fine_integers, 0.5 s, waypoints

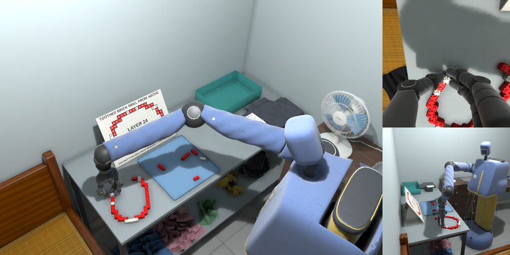R 875 271 814, -1 -2 -100, -29 -96 3, 8, tips 0 -17 177, 15 9 177, -15 18 179. Base. Camera -61 921 2320, 41 -59 -69, -80 -60 3
87513,27067,81378,30840,-4537,-151,761,0,-1662,17696,1517,921,17718,-1517,1777,17893,0,0,0

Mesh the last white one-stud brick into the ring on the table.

87454,27057,80381,30842,-4540,-149,0,0,-1315,17599,1517,963,17731,-1517,1373,17779,4,1,-1
